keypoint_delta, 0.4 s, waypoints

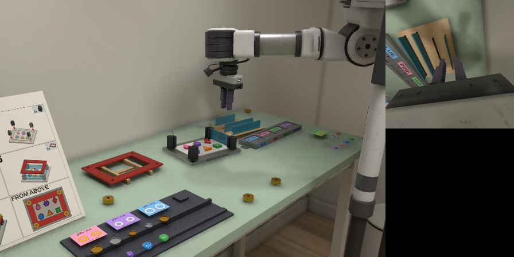R 137 416 1522, 0 100 0, -63 0 77, 20. Base. Camera 499, 1 32 95, 100 -3 0

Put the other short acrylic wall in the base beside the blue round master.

R499542497500500501500500501 B500500500
